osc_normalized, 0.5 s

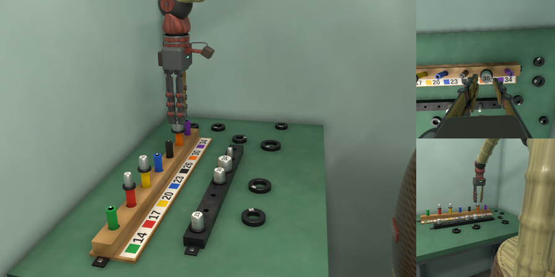R 742 -108 930, 2 0 -100, 0 -100 0, 38. Camera 419 789 1268, 24 -88 -40, -97 -25 -3

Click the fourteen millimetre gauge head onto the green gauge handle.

[-0.653, 0.132, -0.137, -0.003, 0.012, 0.000, 0.58]
